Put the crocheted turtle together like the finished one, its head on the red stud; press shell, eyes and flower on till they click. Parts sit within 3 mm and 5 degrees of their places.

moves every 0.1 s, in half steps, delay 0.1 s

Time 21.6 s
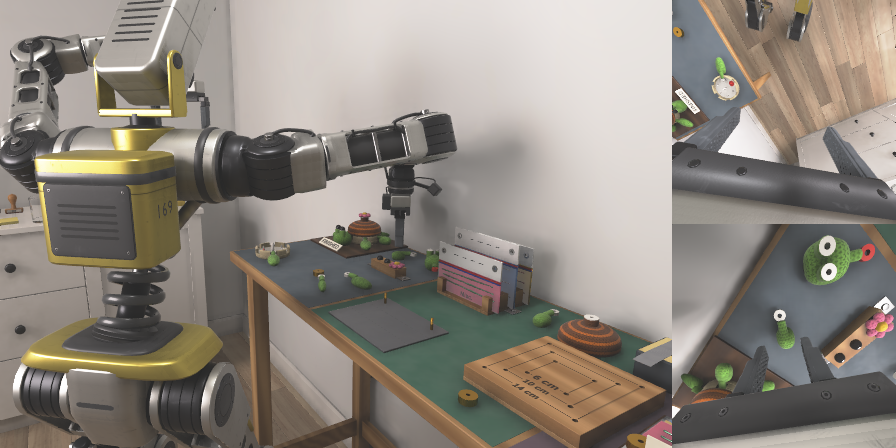C514 R540587552500600501489501401044e544517481 L407521551500600500401500515110e341480525

hold
hold
R500518500e498498507
R499538498500502500500
R500544497
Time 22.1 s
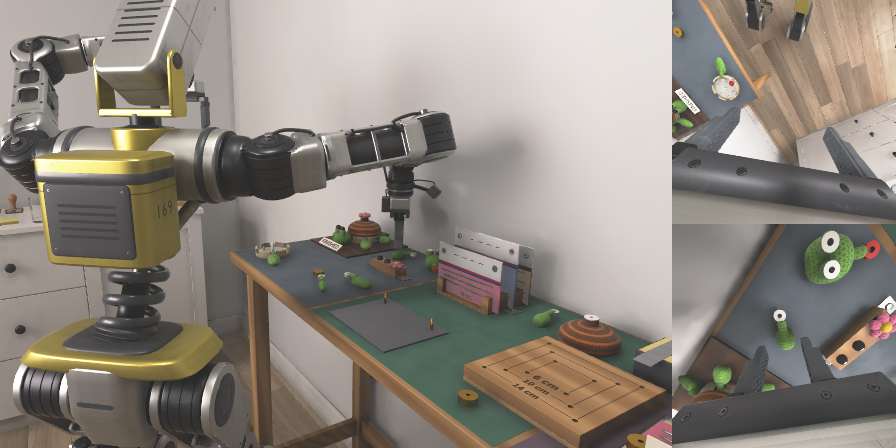C514 R540590552500600500489500401044e544517482 L407521551500600500401500515110e341480525

R499540496e502524503
R499524498e503522500
Re501510502
R500500500
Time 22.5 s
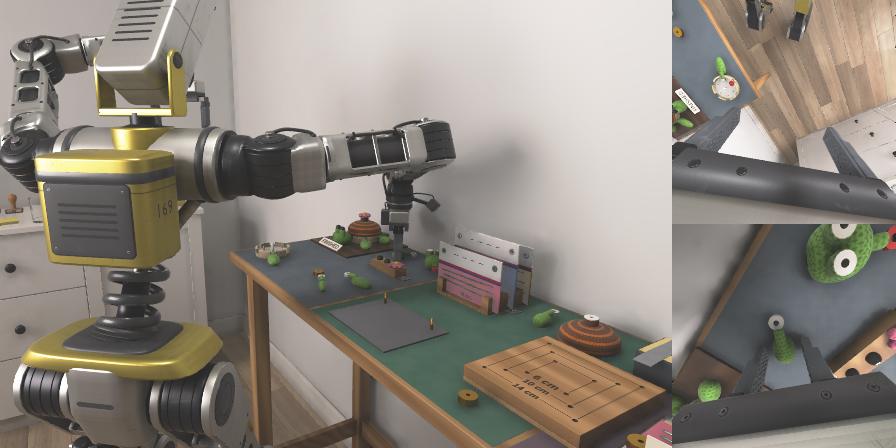C514 R539597551500600500488500401044e544520482 L407521551500600500401500515110e341480525

R500500500500500500474
hold
hold
hold
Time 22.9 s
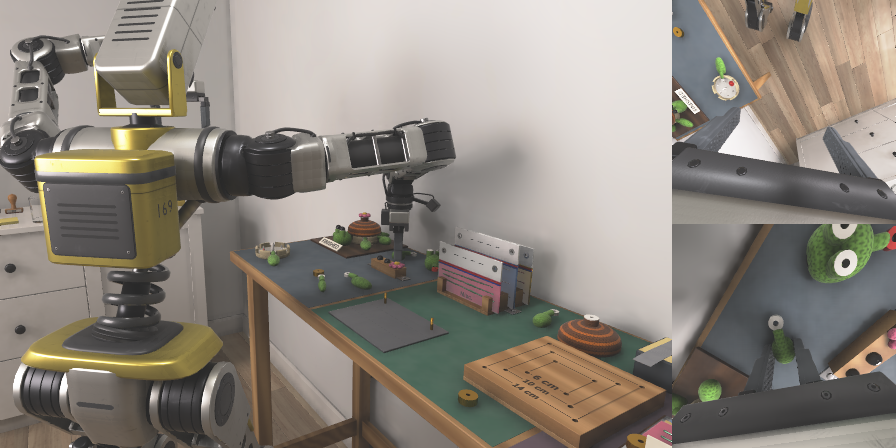C514 R540597551500600500488500401026e544521482 L407521551500600500401500515110e341480525

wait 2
R494492499500494500500
R486484501500482500500
R468468501500460500500
R450454502499436498500
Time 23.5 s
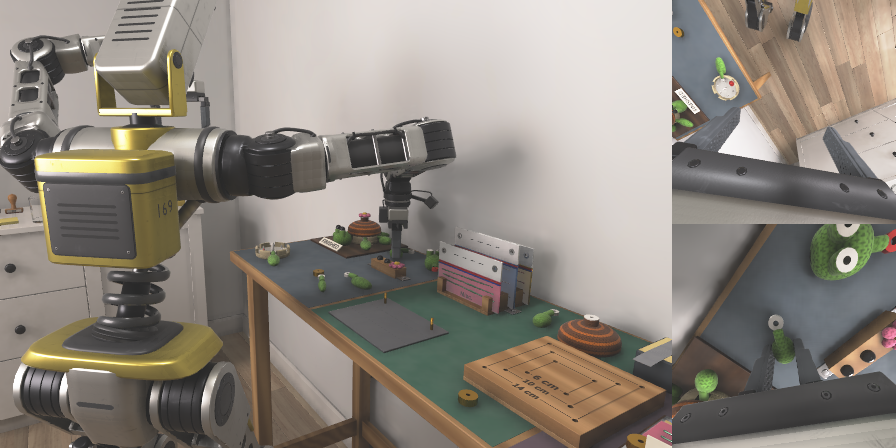C514 R537594551500600500498500400026e544520482 L407521551500600500401500515110e341480525

R437448502499420498500
R432448502498414501500
R431454501498412501500e489476515
R430460502500410500500
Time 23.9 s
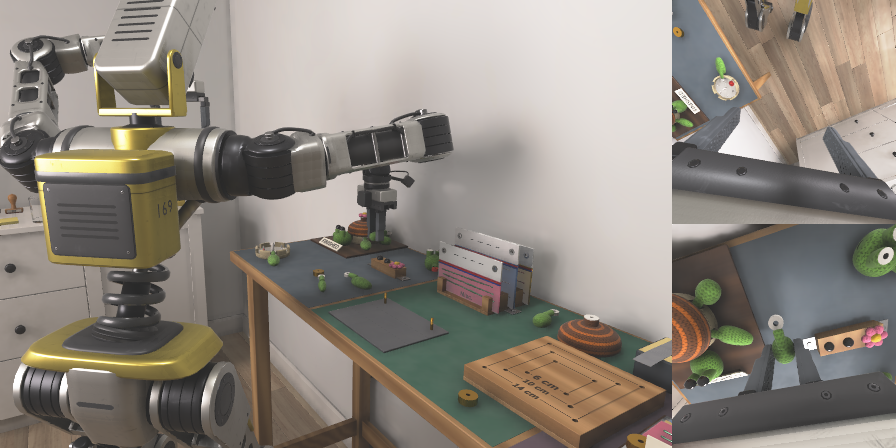C514 R523583552500600500556500417026e543517483 L407521551500600500401500515110e341480525

R428476500500410500500
R430494502500410500500
R430508502500410500500
R430514502498410501500e482500533
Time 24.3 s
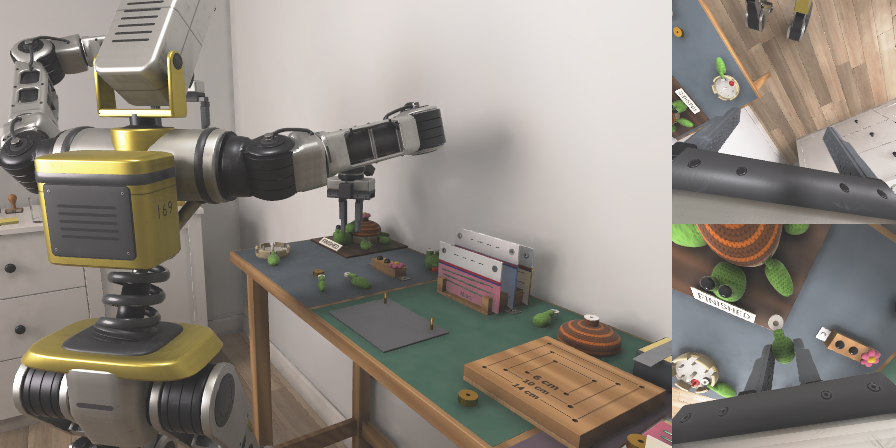C514 R506579553501600500598499481026e540514490 L407521551500600500401500515110e341480525

R430520502498410501500e479498535
R430524502501410502500e475502538
R431528501501410502500e474508539
R431526501501410502500e474510536
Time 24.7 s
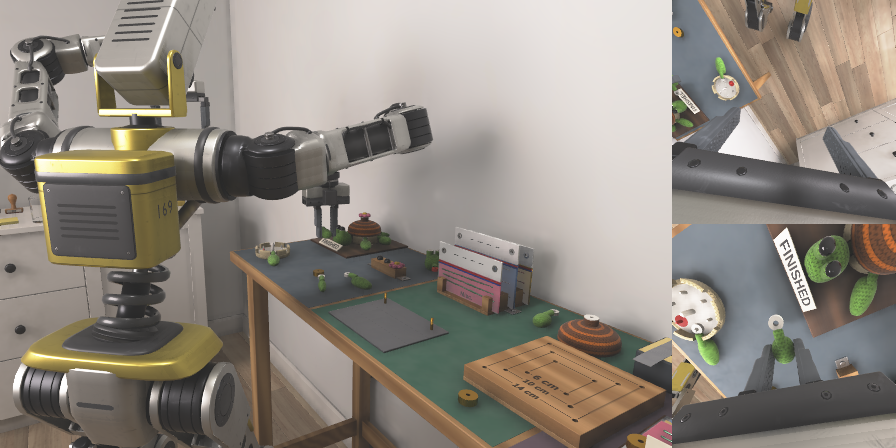C514 R492584553501600500592499540026e536514496 L407521551500600500401500515110e341480525

R431526501500410500500e469510540
R435526503500416500500e468508538
R450524502500434500500
R466520500500456500500
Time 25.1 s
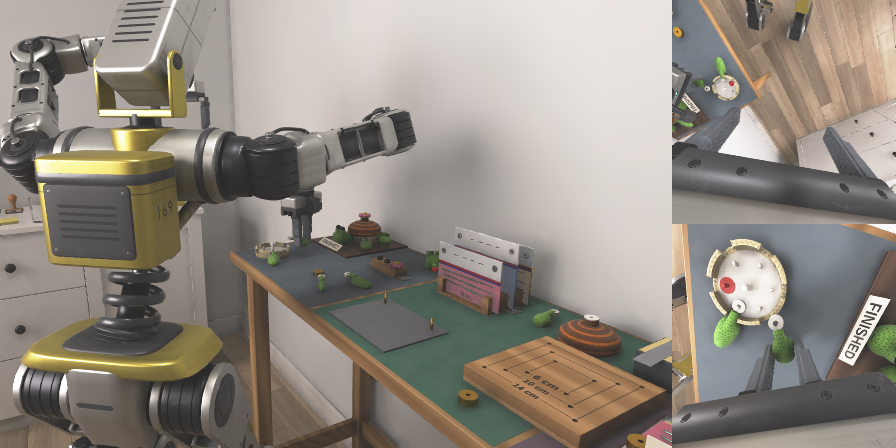C514 R477590553501600500548500587026e529516505 L407521551500600500401500515110e341480525

R481512501501478502500
R496506501501492502500
R500502500
hold
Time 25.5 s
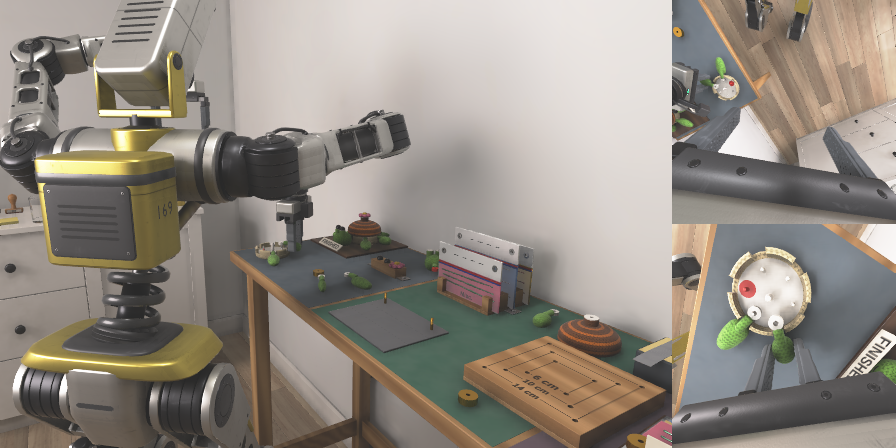C514 R474592554500600501534499594026e527517508 L407521551500600500401500515110e341480525

hold
R502504499
R502510499499500498500
R502516499
R500516500
